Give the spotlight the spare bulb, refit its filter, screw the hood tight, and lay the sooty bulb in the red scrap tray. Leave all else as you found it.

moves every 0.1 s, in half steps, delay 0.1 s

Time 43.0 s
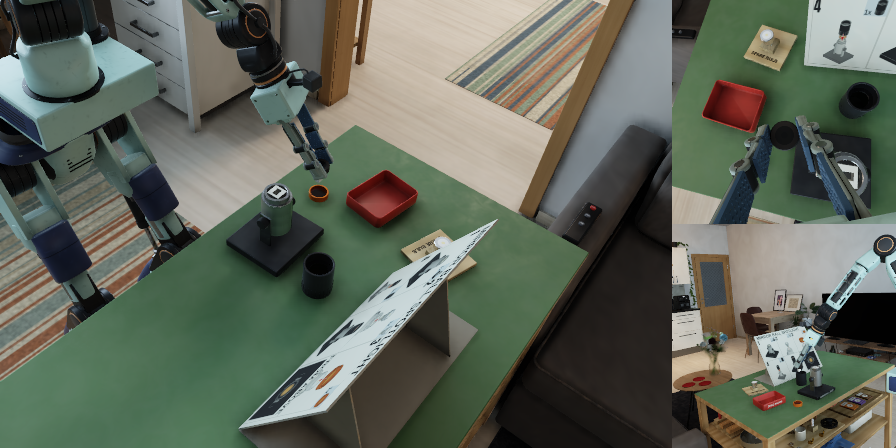C546 R513679465551585487476500403033e413556465

R588542551500492498500
R587544547500492498500
R585546546500492498500
R582546544500492498500
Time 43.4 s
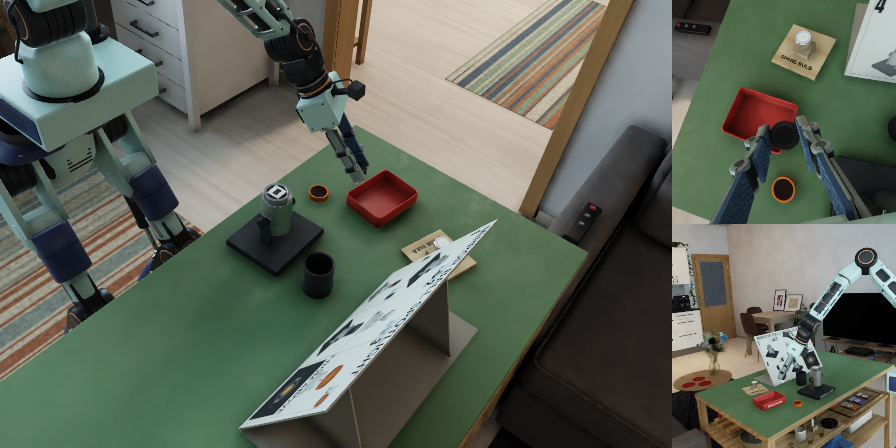C546 R532689476551585491482500402033e432567463

R571542539500494498500
R549532525500496498500
R528520514
R514508505500498498500
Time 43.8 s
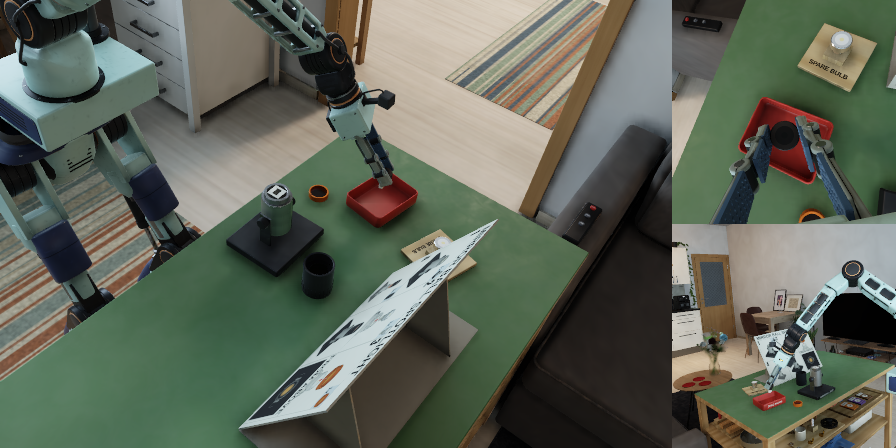C546 R545698483552585492485500401033e446579464

hold
hold
hold
hold
R499518502
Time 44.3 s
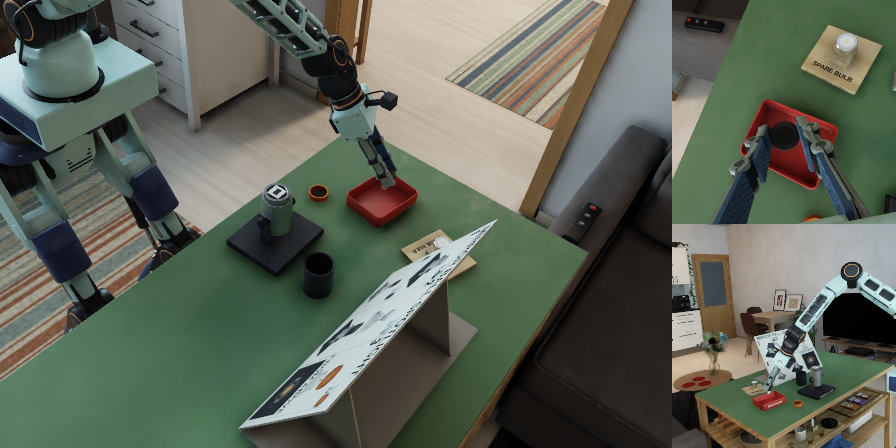C546 R546698484552585493486500401033e448581464

R499538504e516522496
R501550504
R502544501
R500532502
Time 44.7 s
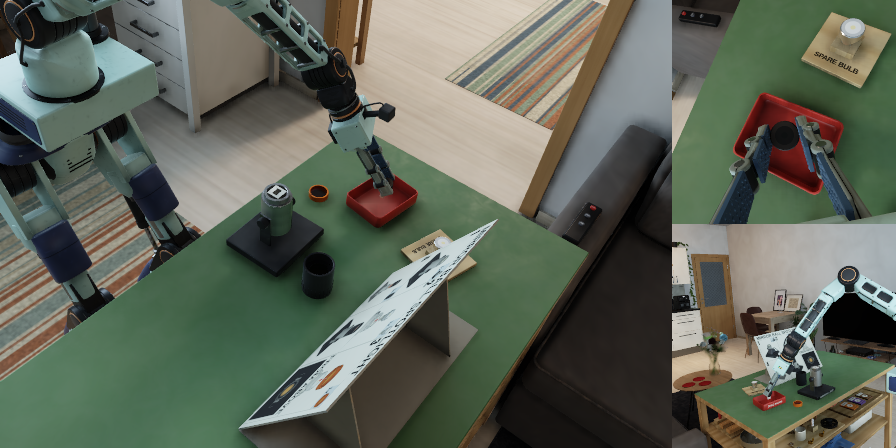C546 R546706484552585492486500401033e451585464

R498518500
R498510499
R500508500
hold
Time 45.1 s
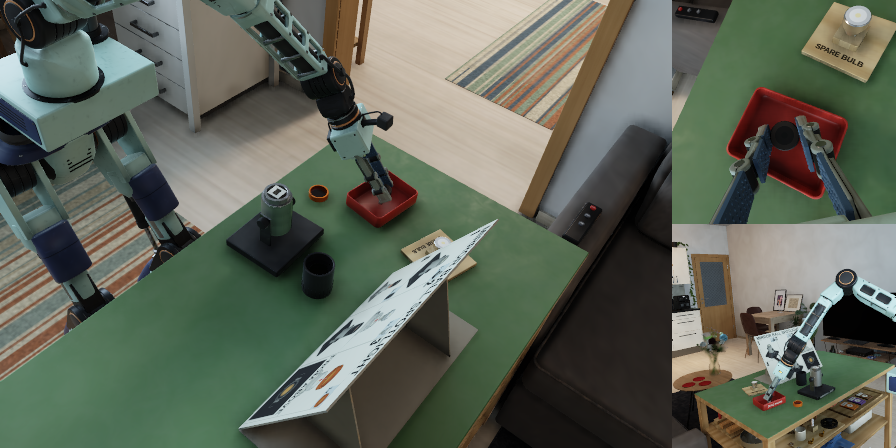C546 R546710484552585492486500401033e453588464

hold
R500506500500500500518
hold
R500504500
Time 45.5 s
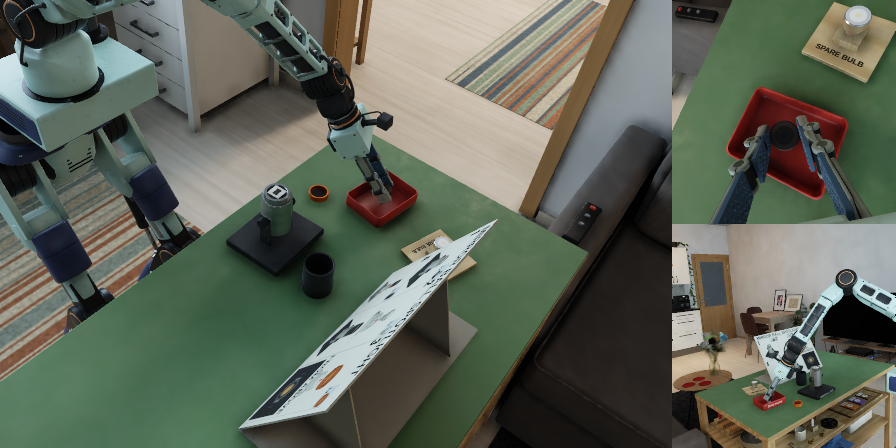C546 R546711484552585492486499401043e453588464

hold
hold
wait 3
R500492500
R500482500
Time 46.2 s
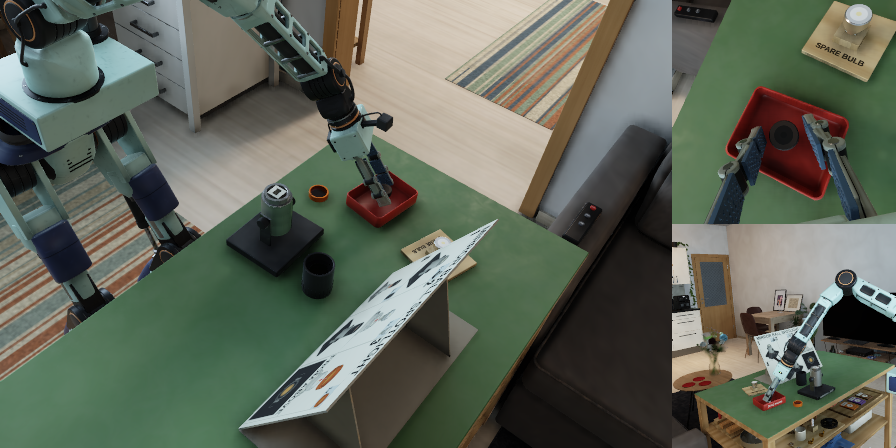C546 R546710484552585492486500401051e453588464

R500472500
R503466495
R514464480500506500500
R529464458500514498503
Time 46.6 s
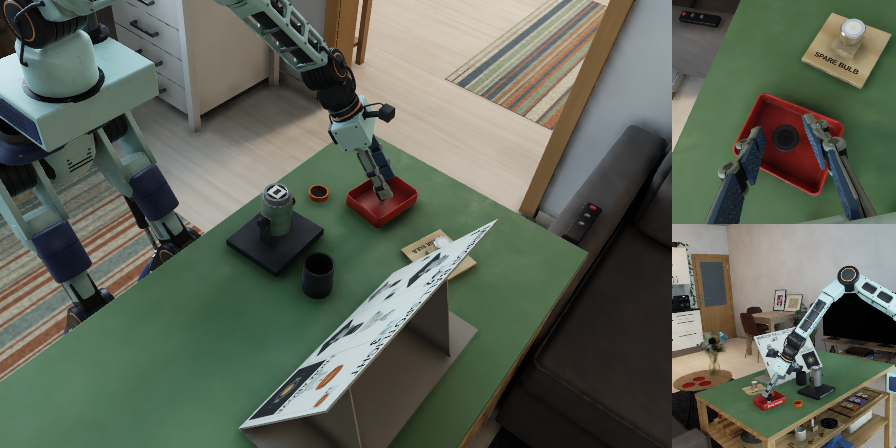C546 R546704484552585492486500401051e451585465

R547472436500518498500
R559480420499522496500e509530477
R564486413499522496500
R563488411499522496503
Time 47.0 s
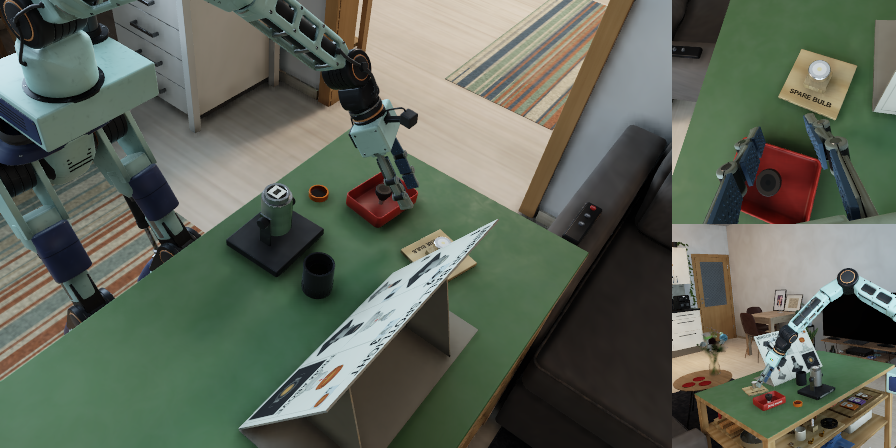C546 R559698466552584483470500405054e452589461

R564492413499522496500
R559498420499522494500
R546506440497516497500
R530508462497512497500
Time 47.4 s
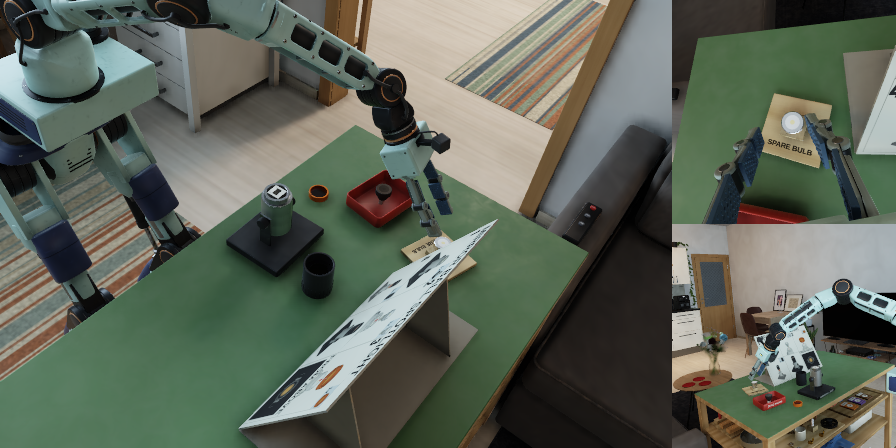C546 R570697451551583476456500410057e456598459

R516506480
hold
hold
hold
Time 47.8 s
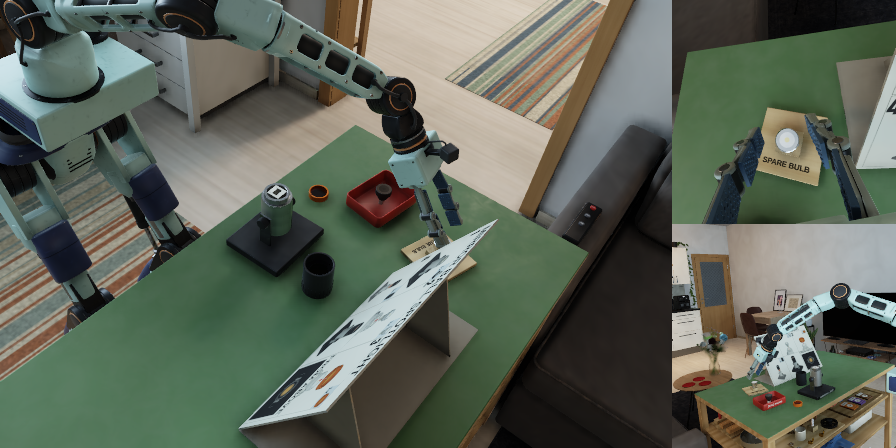C546 R573698447550582473453500412057e458603459

hold
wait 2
R500500502
hold
hold
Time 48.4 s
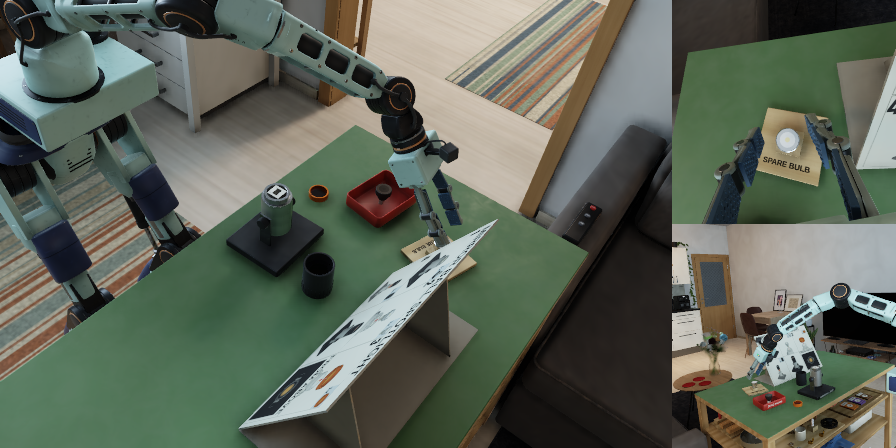C546 R573698447551582473453500412057e459602460

hold
R500512500
R500524502500500500497
R500538502
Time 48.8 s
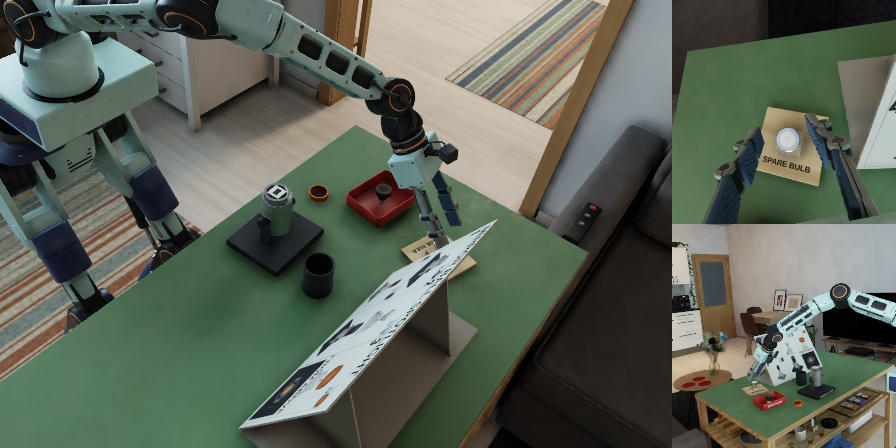C546 R573700447551582473453500412057e459603460

R500542502500500500496
R500536500
R500524500e505518497
R500514502
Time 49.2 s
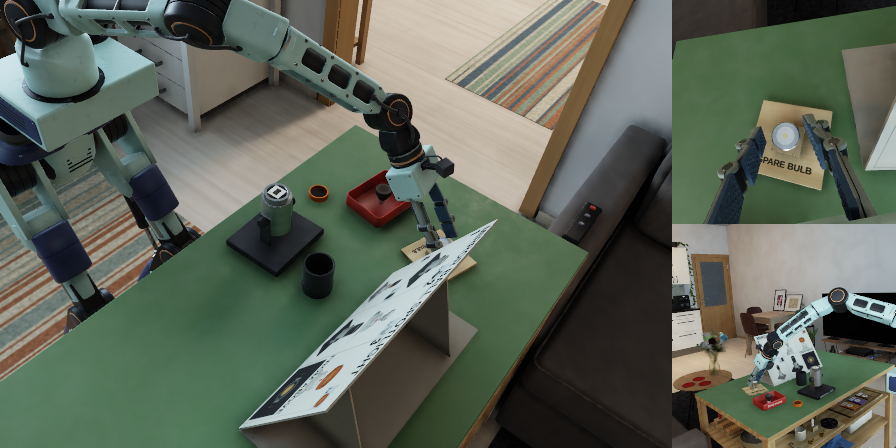C546 R573708448551582473453500412052e461608460

hold
hold
hold
R500500500500500500460
